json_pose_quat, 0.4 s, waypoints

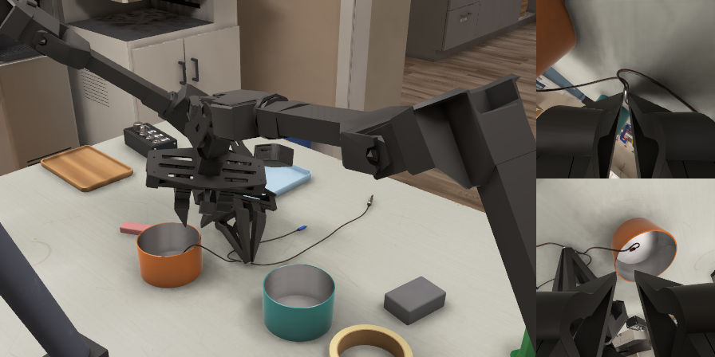R 274 90 89, 13 41 -90, -72 66 19, 20. L 331 40 16, -50 -63 -59, 84 -20 -50, 5. Camera -248 -401 512, 73 51 -45, 57 -82 0
{"right": {"position": [0.274, 0.090, 0.089], "rotation": [0.143, -0.375, 0.901, 0.167], "gripper": 0.020}, "left": {"position": [0.331, 0.040, 0.016], "rotation": [0.053, 0.631, 0.631, -0.447], "gripper": 0.005}}

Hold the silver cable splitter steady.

{"right": {"position": [0.343, -0.043, 0.099], "rotation": [0.095, -0.215, 0.940, 0.248]}, "left": {"position": [0.313, 0.034, 0.016], "rotation": [0.091, 0.732, 0.631, -0.240], "gripper": 0.003}}
